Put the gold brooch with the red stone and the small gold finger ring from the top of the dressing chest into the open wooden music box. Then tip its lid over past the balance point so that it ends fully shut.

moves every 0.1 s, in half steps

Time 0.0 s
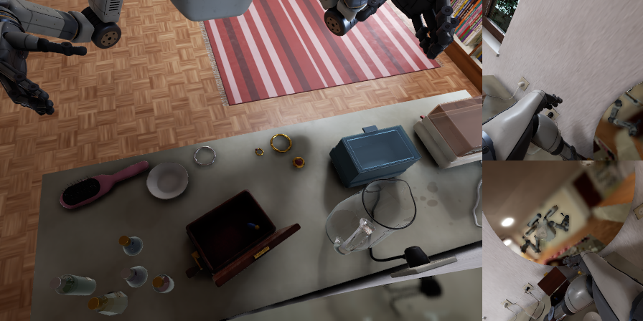C562 R434582334596520481482495402096t515488623i521606624m504606625r487607622l472604602e415618413 L566559340455527415412501547096t515512623i521394624m504394625r487393622l472396602e579608422

hold
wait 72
R500508500e500508500 L500508500e500508500
R500520500e500520500 L500520500e500520500
R500532500e500532500 L500532500e500532500
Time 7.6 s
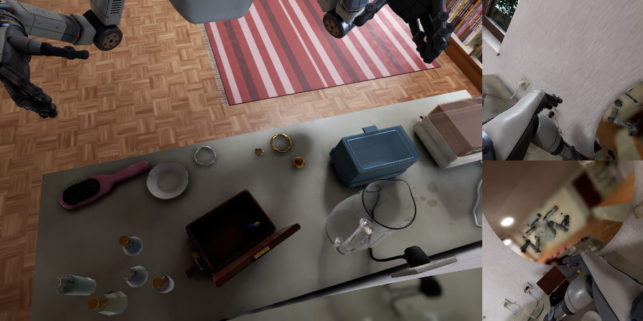C562 R434585334596520481482495402096t515488623i521606624m504606625r487607622l472604602e415620413 L566562340455527415412501547096t515512623i521394624m504394625r487393622l472396602e579610422

R500542500e500540500 L500540500e498540502
R500550500e504544504 L500550500e496548506
R500550500e504544504 L500552500e496548506
R500546500e502542502 L500546500e498546504
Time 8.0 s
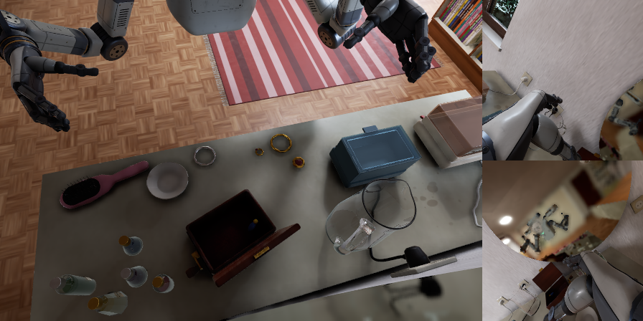C562 R434595334596520481482495402096t515488623i521606624m504606625r487607622l472604602e415629414 L566573340455527415412500547096t515512623i521394624m504394625r487393622l472396602e578620423

R500542500e502542500 L500542500e500542502
R500538500e500540498 L500538500e502538498
R500538500e498540498 L500538500e502540498
R500540500e498540500 L500540500e500540498
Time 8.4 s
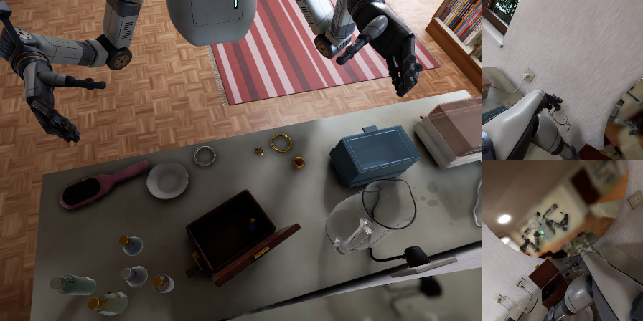C562 R434604334596520481482495402096t515488623i521606624m504606625r487607622l472604602e415638414 L566582340455527415412501547096t515512623i521394624m504394625r487393622l472396602e578628423

R500542500e500542500 L500542500e500542500
R500540500e500540500 L500540500e500540500
R500538500e500540500 L500540500e500540500
R500540500e500540500 L500540500e500540500
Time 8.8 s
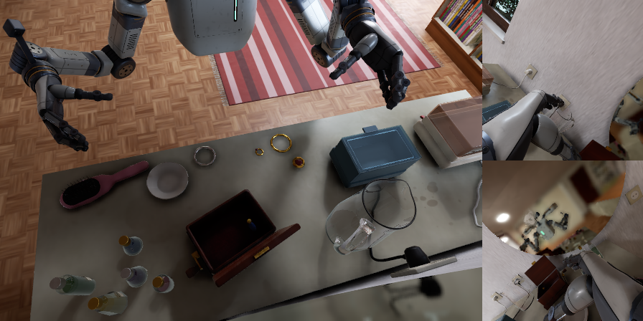C562 R434613334596520481482495402096t515488623i521606624m504606625r487607622l472604602e415647414 L566591340455527415412501547096t515512623i521394624m504394625r487393622l472396602e578637423

R500540500e500540500 L500540500e500540500
R500538500e498540500 L500538500e502538498
R500538500e498540498 L500538500e502540496
R500532500e496538496 L500532500e506534492
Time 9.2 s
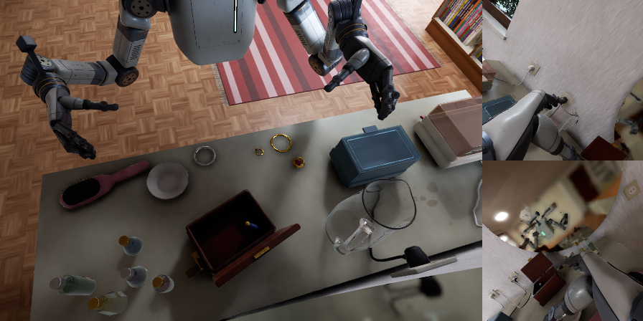C562 R434621334596520481482495402096t515488623i521606624m504606625r487607622l472604602e415655414 L566599340455527415412501547096t515512623i521394624m504394625r487393622l472396602e578646423

R500522500e494530496 L500522500e506524490
hold
hold
hold
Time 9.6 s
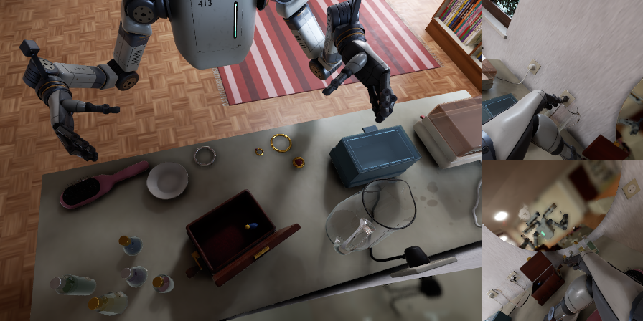C562 R434623334596520481482495402096t515488623i521606624m504606625r487607622l472604602e414659413 L566601340455527415412501547096t515512623i521394624m504394625r487393622l472396602e579649421

hold
hold
hold
hold
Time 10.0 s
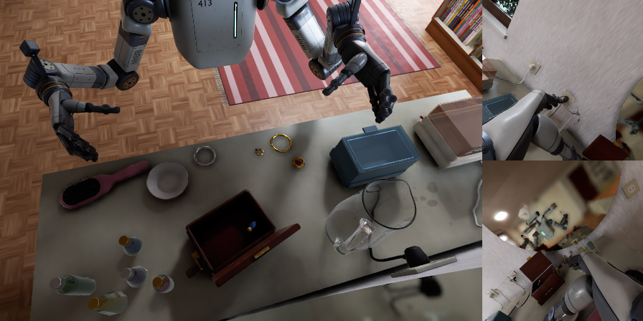C562 R434623334596520481482495402096t515488623i521606624m504606625r487607622l472604602e414659413 L566601340455527415412501547096t515512623i521394624m504394625r487393622l472396602e579649421

hold
hold
hold
hold
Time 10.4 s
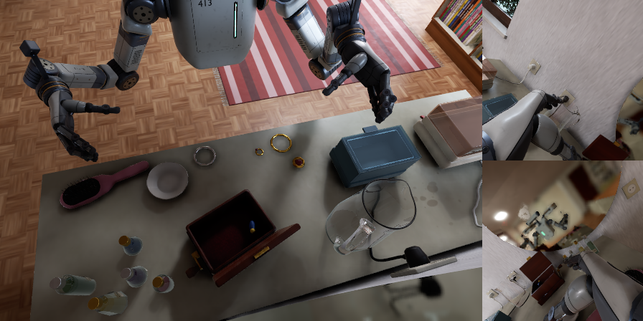C562 R434623334596520481482495402096t515488623i521606624m504606625r487607622l472604602e414659413 L566601340455527415412500547096t515512623i521394624m504394625r487393622l472396602e579649421

hold
hold
hold
hold
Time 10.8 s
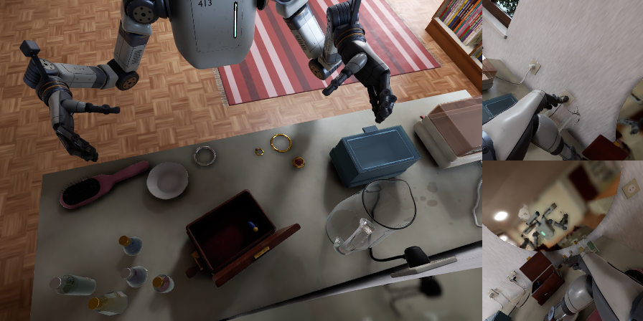C562 R434623334596520481482495402096t515488623i521606624m504606625r487607622l472604602e414659413 L566601340455527415412500547096t515512623i521394624m504394625r487393622l472396602e579649421

hold
hold
hold
hold
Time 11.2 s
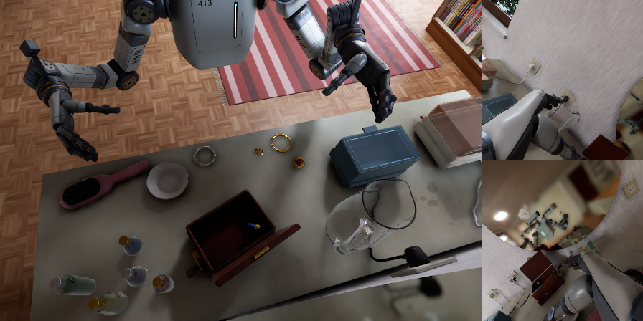C562 R434623334596520481482495402096t515488623i521606624m504606625r487607622l472604602e414659413 L566601340455527415412500547096t515512623i521394624m504394625r487393622l472396602e579649421

hold
hold
Li498500500m500512501r500507501l500501500
Li496500500m500543488r500533498l502518507
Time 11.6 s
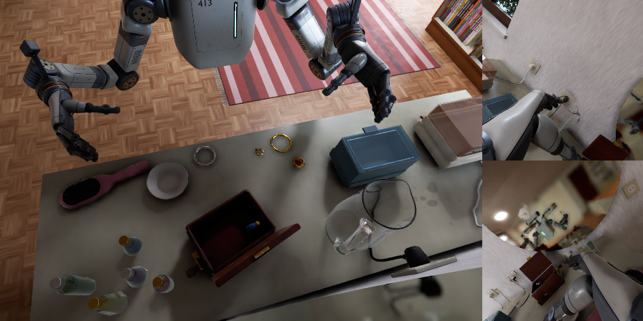C562 R434623334596520481482495402096t515488623i521606624m504606625r487607622l472604602e414659413 L566601340455527415412500547096t515512623i520394624m504402626r487398622l472397603e579649421

Li495500500m501558464r502561474l505549500
Lm502542455r502554453l507562474
Li498500500m502518467r504528453l505542454
Lm501504486r502506474l503515462
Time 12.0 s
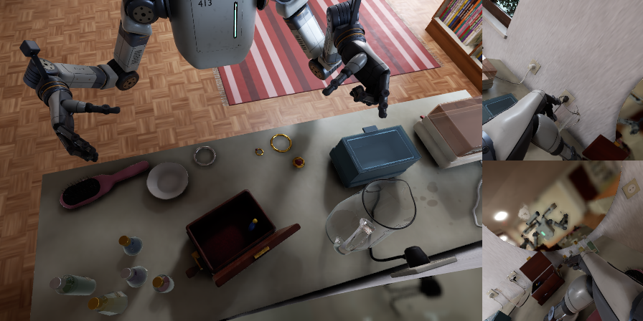C562 R434623334596520481482495402096t515488623i521606624m504606625r487607622l472604602e414659413 L566601340455527415412500547072t515512623i516395624m506455580r490460574l478462571e579649421

Lm500502493r500501491l500499482
Lr500500495l501499494
Lm500500497l501499497
Ri498500500m500487500r500495501 Lr500500498
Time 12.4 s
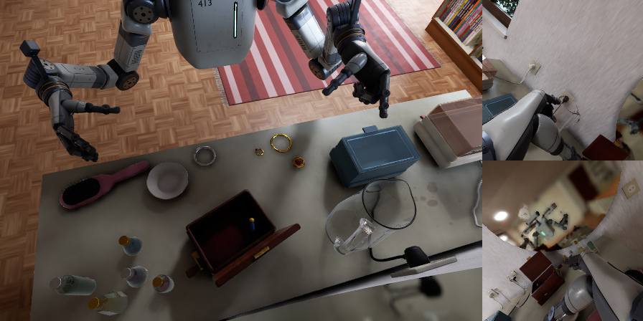C562 R434623334596520481482495402096t515488623i521606624m504606625r487607622l472604602e414659413 L566601340455527415412500547072t515512623i515394624m506456575r490460567l479461560e579649421

Ri496500500m500461491r500472499l501485506 Lr500500499l500500499
Ri495500500m501444468r501440477l505454502
Rm502455454r502443452l507438477
Ri498500500m502479461r505469448l506455454
